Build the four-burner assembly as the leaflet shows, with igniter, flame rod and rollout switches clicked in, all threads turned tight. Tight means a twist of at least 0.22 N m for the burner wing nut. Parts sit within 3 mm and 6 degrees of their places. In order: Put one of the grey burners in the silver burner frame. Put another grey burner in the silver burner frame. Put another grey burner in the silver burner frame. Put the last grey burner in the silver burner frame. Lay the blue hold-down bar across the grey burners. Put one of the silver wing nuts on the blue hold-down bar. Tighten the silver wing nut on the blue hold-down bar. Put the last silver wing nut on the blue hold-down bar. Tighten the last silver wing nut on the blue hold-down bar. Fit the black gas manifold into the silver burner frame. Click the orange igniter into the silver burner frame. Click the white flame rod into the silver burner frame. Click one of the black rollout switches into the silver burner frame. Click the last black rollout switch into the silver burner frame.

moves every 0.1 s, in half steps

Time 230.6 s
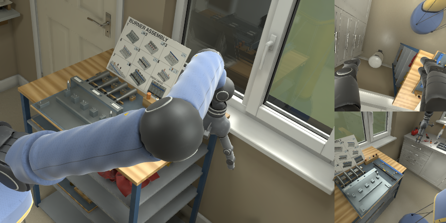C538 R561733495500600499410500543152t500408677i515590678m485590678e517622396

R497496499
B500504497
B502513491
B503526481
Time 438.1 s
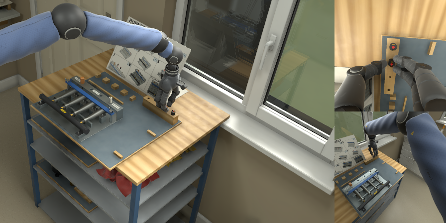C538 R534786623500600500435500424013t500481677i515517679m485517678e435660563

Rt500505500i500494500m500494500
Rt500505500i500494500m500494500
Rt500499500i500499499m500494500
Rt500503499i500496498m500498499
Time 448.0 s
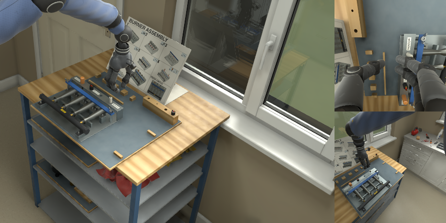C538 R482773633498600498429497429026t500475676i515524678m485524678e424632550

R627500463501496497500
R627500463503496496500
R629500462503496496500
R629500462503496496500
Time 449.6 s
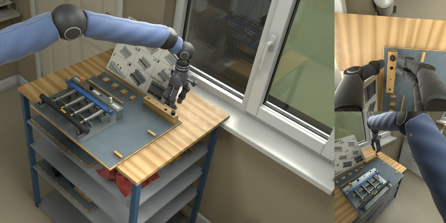C538 R544775616500600500434500425026t500475676i515524678m485524678e436661563

hold
R495496498
hold
R495496498
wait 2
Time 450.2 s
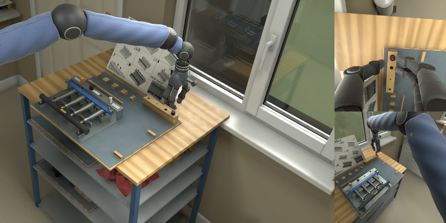C538 R544775616500600500434500425026t500475676i515524678m485524678e435660563

R493512495499498498500
R492526493
R494532492
R495530494t500503500i500497500m500497500
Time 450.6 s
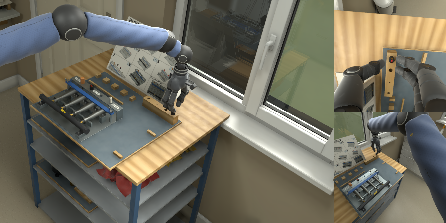C538 R543779615500600500434500424026t500475676i515524678m485524678e436662562

R494528496t500502499i500498499m500498499
R495522498t500502500i500497500m500497500
R496512497t500502500i500498500m500498500
Rt500500501
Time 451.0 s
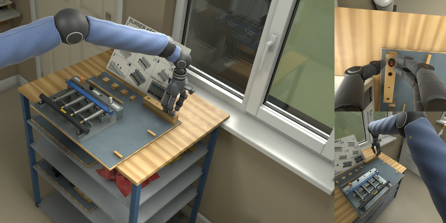C538 R543786615500600500434500424021t500478676i515521678m485521678e437664562

Rt500502500i500498500m500498500
Rt500502500i500497500m500497500
Rt500504500i500495500m500495500
Rt500504500
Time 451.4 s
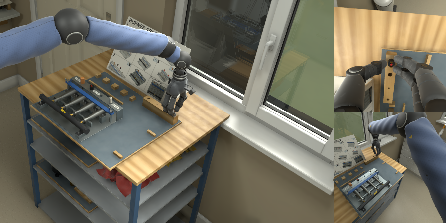C538 R543785615500600500434500424014t500481676i515517678m485517678e437664562

Rt500504500i500495500m500495500
Rt500504500i500495500m500495500
Rt500499500i500495500m500495500
Rt500501499i500499499m500499499
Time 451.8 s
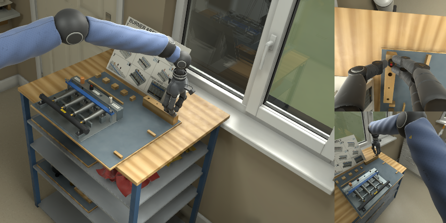C538 R543785615500600500434500424009t500482677i515513679m485513678e437664562

Rt500505498i500497498m500497498
Rt500510497i500496498m500496498
Rt500509497i500495498m500495498
Rt500508497
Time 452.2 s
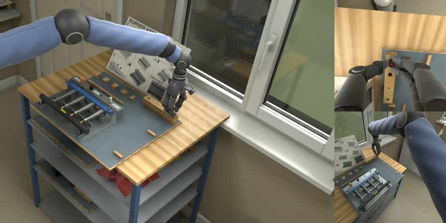C538 R543786615500600500434500424007t500484676i515514678m485514678e437664562

Ri500494498m500494498
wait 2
R496486497
R495476498
R487466500
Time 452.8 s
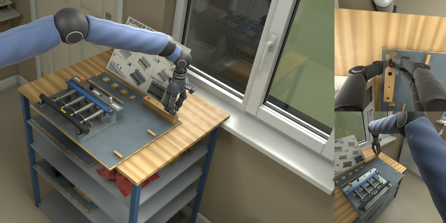C538 R543784615500600500434500424006t500484676i515513678m485513678e437663562

R472464503
R444470508500498500500
R416478511
R392480516498498501500
